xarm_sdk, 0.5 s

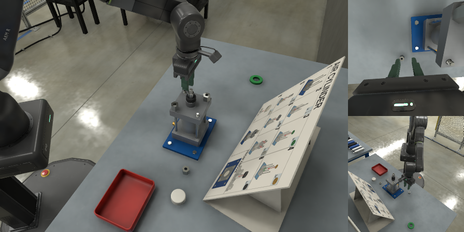R 664 -20 98, 0 0 -100, -62 -78 0, 31. Base. Camera 501 -616 660, 12 64 -76, 97 -23 -4
arm.set_servo_cartesian([663.8, -20.2, 97.8, 180.0, -0.2, -38.4])
arm.set_gripper_position(241)
base.move(0.0, 0.0, 0.0)

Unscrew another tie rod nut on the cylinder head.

arm.set_servo_cartesian([672.7, -67.5, 159.9, 179.8, -0.1, -98.0])
base.move(-0.3, 0.0, 0.0)
